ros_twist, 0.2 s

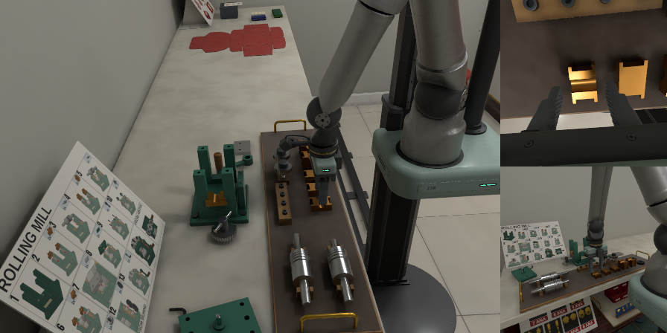R 134 -294 59, 0 0 -100, -100 0 0, 50. Base. Camera 973 -439 718, -83 -3 -56, 1 100 -7

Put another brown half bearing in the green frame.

twist: {linear: {x: 0.002, y: -0.001, z: -0.052}, angular: {x: 0.00, y: 0.00, z: 0.00}}
gripper: {position: 0.050}
cmd_vel: {linear: {x: 0.000, y: 0.000}, angular: {z: 0.00}}
